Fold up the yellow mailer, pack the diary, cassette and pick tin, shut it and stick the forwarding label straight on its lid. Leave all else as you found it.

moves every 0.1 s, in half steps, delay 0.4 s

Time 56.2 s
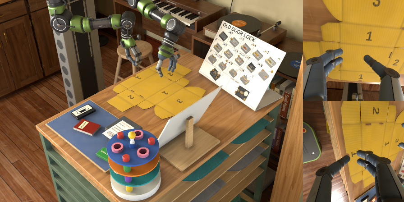C537 R467772699531589467562455436016t500483646i512516647m488516647e373714714 L506769668499600500428500431050t500534645i512466646m488467646e471703752

hold
hold
hold
hold
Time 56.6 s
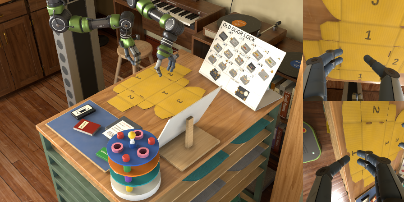C537 R465772698531589467561455436016t500483646i512516647m488516647e373714714 L505768668500600500428500431050t500534645i512466646m488467646e471703752

hold
R497526503 L496534504
R499548507 L494570506
R499548507 L494594509
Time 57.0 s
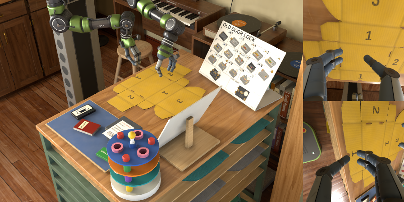C537 R466772699531589467561455436016t500483646i512516647m488516647e373714714 L505768668500600500428500431050t500534645i512466646m488467646e471703752

L494594509
L494574509
L496552507
R496500501 L496536507
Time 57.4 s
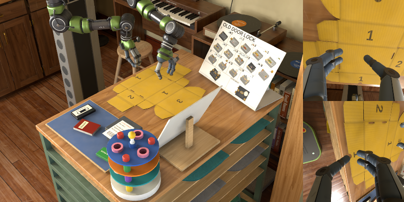C537 R465777699531589467562455436016t500483646i512516647m488516647e373714714 L505777668500600500428500431050t500534645i512466646m488467646e472702751

L496528507
L496530507i500501501
Lm500501501
Lt500501501
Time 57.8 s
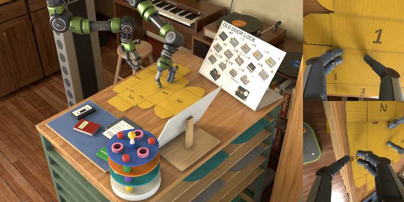C537 R465779699531589467561454436016t500483646i512516647m488516647e373714714 L504786669500600500428500431050t500534645i512466646m488466646e473701749

hold
Lm500501502
hold
Li500501502
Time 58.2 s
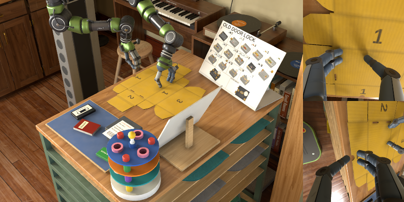C537 R465779700532589467561454436016t500483646i512516647m488516647e373714714 L504786669500600499428500431050t500534645i512466646m488466646e473700749

R503500497 Lm500501502
R504500496
R507502496
hold
Lt500501502
R503500497
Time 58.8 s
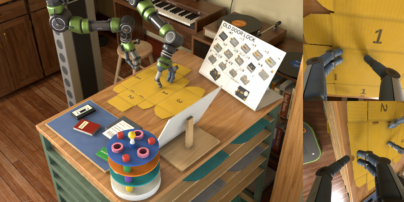C537 R465779700532589467561454436016t500483646i512516647m488516647e373714714 L504786669501600500428500431050t500534645i512467646m488467646e473700749

Li500501501
Lt500502501
R504506496 Li500502501m500502501
R510518490
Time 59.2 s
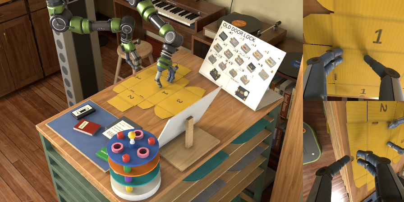C537 R466779699532589467561454436016t500483646i512516647m488516647e374714714 L504786669501600500428500431050t500533646i512466647m488466647e473700749

R513528487 Lt500502501
R511530489
R507526493
R504520496
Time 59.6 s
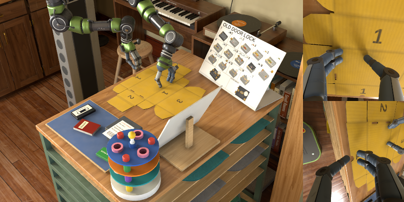C537 R466780699531589467561454436016t500483646i512516647m488516647e374714714 L504786669500600500428500431050t500534646i512467647m488467647e473700749

R507514493 Lt500502500
R513508487
R517504480
R521502476
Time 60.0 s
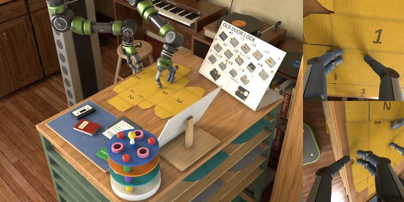C537 R467784698532589467561454436016t500483646i512516647m488516647e376714713 L504786669500600500428500431050t500534646i512467647m488467647e473700749

R521500479 Lt500502501
R515500484 Lm500501501
R511498489 Li500501500
R510492490t500505499
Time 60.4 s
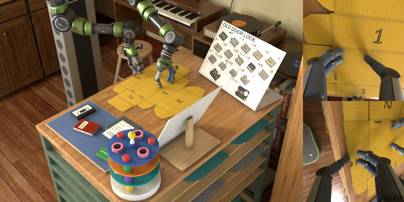C537 R469785696531589467561454436016t500483646i512516647m488516647e378714713 L504786669501600500428501431050t500534645i512467647m488467647e473700749

R510484490t500506499
R510474490t500508498
R511466489t500510498
R515460484t500511497 L494530506500500500500
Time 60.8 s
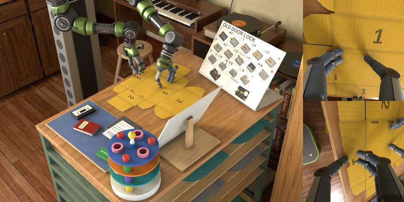C537 R470784695531589468562455435021t500478647i512516647m488516647e380714713 L504786669501600500428500431050t500534645i512467647m488467646e473700749

R520458480t500513497
R524458476t500511497
R521466479t500499500 Lm500501502
R520470480t500496501
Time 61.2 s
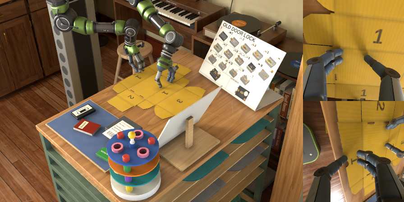C537 R471779694531589468562455435021t500478647i512516647m488516647e380714712 L505786669501600500428500431050t500534645i512467646m488467646e473700749

R510476487t500496501
R493478504 Li500500501m500500502
R475498523
R462534539t500499500
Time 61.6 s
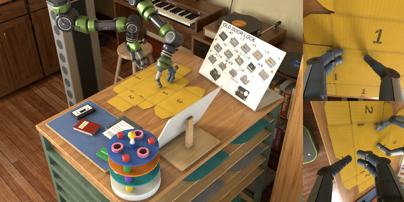C537 R474773691531589467561454436013t500486645i512516647m488516647e383713712 L504786669501600500428500431050t500534645i512467646m488467646e473701749

R462568539
R472582529
R486574514
R499550501
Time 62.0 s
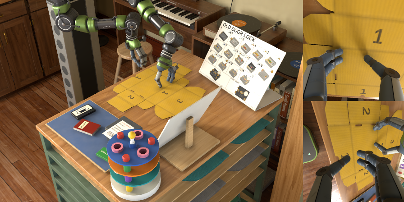C537 R472772693532589467561454436015t500484645i512516647m488516647e380714712 L504786669501600500428500431050t500534645i512467647m488467647e473701749

R508528491
R517512483
R521496476497500497500 Lm500501501
R524474473490498490500 Li500501500
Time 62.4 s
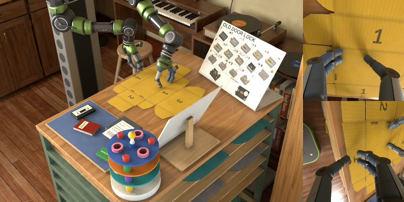C537 R468783697531589467561454436016t500483645i512516647m488516647e377714713 L504786669501600500428501431050t500534645i512467647m488467647e473701749

R529456467483500483500 Lt500503501
R538444461480500480500t500507499
R546442456479500479500t500513497
R555448450480500478500t500519496 Lt500503502
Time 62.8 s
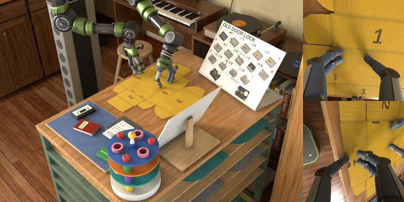C537 R470783695532588466561453436022t500477647i512516647m488516647e379714713 L504786669501600500428501431050t500534645i512467647m488467647e473701749

R559462443480500478500t500523495
R567480437479502476500t500527494 Lm500499502
R569500433477502478500t500529492 Lt500502501m500498502
R567522431477502478500t500525492
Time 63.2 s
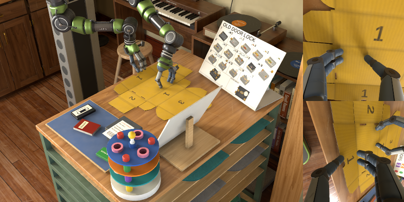C537 R474775690540582458557443441032t500467648i512516647m488516647e377714713 L505786668502600498428500431050t500535646i512468647m488468646e474700748

R559536440480500480500t500514496 Lt500501500i500499500m500497502
Rt500499502 Lt500500501m500496502
R511512489t500489507 Lt500499500
R487482513501500501500t500482510 L493530513m500495502
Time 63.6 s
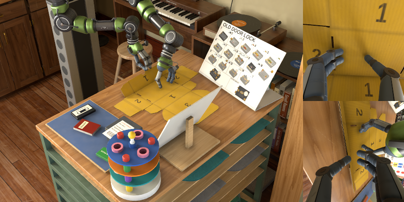C537 R483772681548572450550431448000t500498638i512516647m488516647e381713712 L505786668501600498428499431050t500536646i512468647m488469646e474700749

R472456529507500507500t500477511i500498499
R465436536509500508500t500473512 Lm500495502
R468438533507500510500t500475509i500499500 Lt500499500m500494502
R479456521t500487504
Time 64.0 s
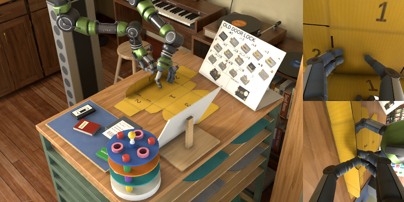C537 R487773677552567447546426451000t500506635i512517647m488517647e382713712 L505786668501600499428500431050t500536646i512467646m488469646e473700749

Rt500499500 Lt500498500
R496492504501500501500t500505498 Lm500493502
Rt500506498 Li500499501
Lt500498501
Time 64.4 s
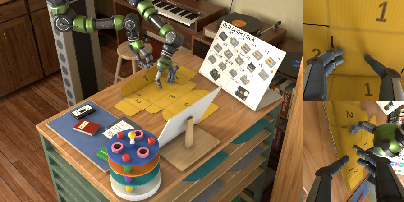C537 R482764682549571449549430449022t500477647i512516647m488516647e379714713 L505786668501600499428500431050t500536645i512467646m488469646e473701749

R499500499501504499500t500498500i500504500m500504500 Lm500493503
R487500493511526494500t500488500i500512500m500512500 Lt500497501i500500501m500492503
R474500486524556484500t500484500i500517500m500517500
R463500481534580480500
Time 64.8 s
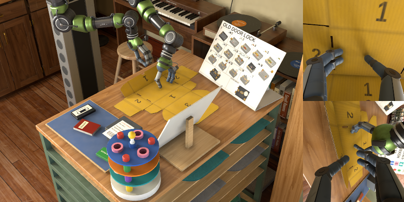C537 R482763683548572450550430448016t500482645i512516647m488516647e378714713 L505786668501600499428500431050t500535645i512467646m488468646e473701749

R456500476538592476500
R453502476541594475500 Lm500491502
R452502475542596474500t500499500 Lt500497500
R453500476542596474500
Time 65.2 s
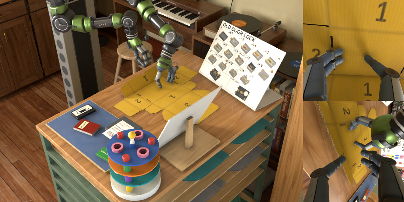C537 R478763681541574447531434432045t500468646i512530647m488530647e376714713 L504786668501600499428500431050t500535646i512466647m488468647e473701749

R452500475542596474500
R453500474541596473500 Lm500491502
R453500474541596473500 Li500501500
R453500474539596474500 Lm500491502
